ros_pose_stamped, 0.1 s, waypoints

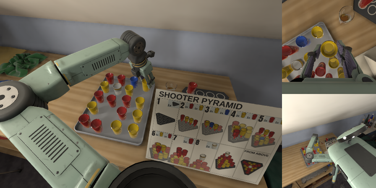R 724 92 135, 30 -18 -94, -51 -86 0, 46. Base. Head 12 48. Camera 233 17 585, 66 14 -74, 21 -98 0
pose: {position: {x: 0.7237, y: 0.0918, z: 0.1353}, orientation: {x: 0.949, y: -0.261, z: 0.168, w: 0.046}}
gripper: {position: 0.0464}
base: {forward: 0.0000, left: 0.0000, turn_left: 0.000}
head: {pan: 0.210, tilt: 0.836}

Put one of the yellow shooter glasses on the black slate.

pose: {position: {x: 0.7278, y: 0.0305, z: 0.1589}, orientation: {x: 0.951, y: -0.258, z: 0.166, w: 0.049}}
gripper: {position: 0.0389}
base: {forward: 0.0004, left: -0.0003, turn_left: 0.000}
head: {pan: 0.198, tilt: 0.825}
